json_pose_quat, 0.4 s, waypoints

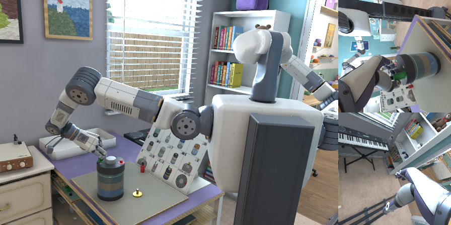R 605 -179 490, 0 0 -100, 100 0 0, 96, tips 15 -12 123, 21 106 124, 4 106 125, -13 107 122, -28 104 102. L 320 579 210, 63 -36 -69, 50 87 1, 20, tips 15 -29 125, 24 -63 125, 7 -64 125, -10 -43 56, -22 -42 51. Camera -760 261 710, 97 2 -26, 4 -100 7
{"right": {"position": [0.605, -0.179, 0.490], "rotation": [0.000, -0.707, -0.707, 0.000], "gripper": 0.096, "thumb": [0.015, -0.012, 0.123], "index": [0.021, 0.106, 0.124], "middle": [0.004, 0.106, 0.125], "ring": [-0.013, 0.107, 0.122], "little": [-0.028, 0.104, 0.102]}, "left": {"position": [0.320, 0.579, 0.210], "rotation": [0.383, 0.240, 0.887, -0.098], "gripper": 0.020, "thumb": [0.015, -0.029, 0.125], "index": [0.024, -0.063, 0.125], "middle": [0.007, -0.064, 0.125], "ring": [-0.010, -0.043, 0.056], "little": [-0.022, -0.042, 0.051]}}

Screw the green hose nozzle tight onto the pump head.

{"right": {"position": [0.606, -0.179, 0.490], "rotation": [0.000, -0.708, -0.707, 0.000]}, "left": {"position": [0.321, 0.579, 0.210], "rotation": [0.382, 0.240, 0.887, -0.098], "gripper": 0.036, "thumb": [0.015, -0.021, 0.125], "index": [0.024, -0.072, 0.125], "middle": [0.007, -0.072, 0.125], "ring": [-0.010, -0.041, 0.063], "little": [-0.021, -0.039, 0.057]}}
